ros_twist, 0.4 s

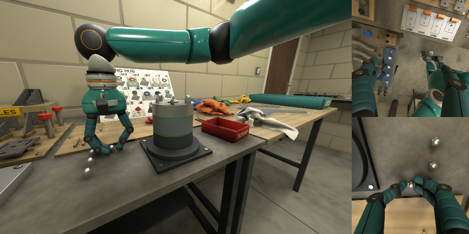R 493 -110 867, 0 0 -100, 18 98 0, 14, tips 0 -16 145, 12 14 147, -12 14 147. L 339 403 1263, 0 0 -100, 0 -100 0, 126, tips 0 75 145, 12 -74 147, -12 -74 147. Base. Head -40 15. Camera 175 -60 1020, 74 -62 -26, -64 -77 0

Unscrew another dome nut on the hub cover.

right_twist: {linear: {x: 0.000, y: 0.000, z: 0.022}, angular: {x: 0.00, y: 0.00, z: -0.04}}
right_gripper: {position: 0.022}
right_thumb: {thumb_x: 0.000, thumb_y: 0.002, thumb_z: -0.001}
right_index: {index_x: 0.000, index_y: -0.005, index_z: -0.002}
right_middle: {middle_x: 0.000, middle_y: -0.006, middle_z: -0.001}
left_twist: {linear: {x: 0.000, y: 0.000, z: 0.000}, angular: {x: 0.00, y: 0.00, z: 0.00}}
left_gripper: {position: 0.126}
left_thumb: {thumb_x: 0.000, thumb_y: 0.000, thumb_z: 0.000}
left_index: {index_x: 0.000, index_y: 0.000, index_z: 0.000}
left_middle: {middle_x: 0.000, middle_y: 0.000, middle_z: 0.000}
cmd_vel: {linear: {x: 0.000, y: 0.000}, angular: {z: 0.000}}
head: {pan: 0.00, tilt: 0.00}
